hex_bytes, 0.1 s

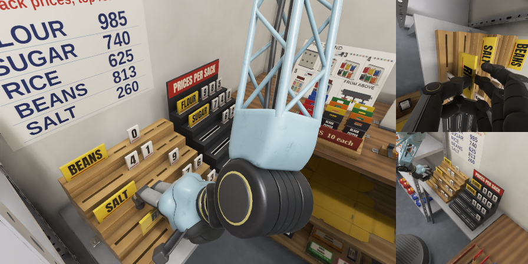R -66 417 256, -50 77 40, -60 -64 48, 0, tips 0 8 164, 30 51 178, 0 29 179, -30 -25 119. Camera 1364, 0 61 80, 100 -1 0

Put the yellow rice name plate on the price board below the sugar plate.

6E784C820800800800FFF800800800800800800800800800800800800
